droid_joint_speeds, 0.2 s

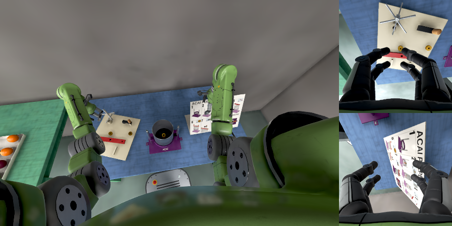R joints 20 -25 86 53 119 150 112, 446 -330 298, 0 0 -100, 97 -22 0, 76, tips 18 -46 146, 18 46 146, -18 46 146, -18 -46 147. L joints 20 24 27 52 46 -128 101, 574 381 208, 0 0 -100, -25 -97 0, 24, tips 18 20 147, 18 -20 147, -18 -20 147, -18 20 147. Torso joints 819. Base. Camera 98 -15 909, 50 -11 -86, -21 -98 0

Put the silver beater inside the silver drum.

[0.01, 0.03, -0.02, -0.02, 0.01, -0.01, 0.00, 0.39, 0.000, 0.000, 0.000, 0.000, 0.000, 0.000, 0.000, 0.000, 0.000, 0.000, 0.000, 0.000, -0.01, 0.01, -0.01, -0.01, -0.01, 0.01, 0.01, 0.81, 0.000, 0.000, 0.000, 0.000, 0.000, 0.000, 0.000, 0.000, 0.000, 0.000, 0.000, 0.000, 0.000, -0.056, 0.268, -0.52]
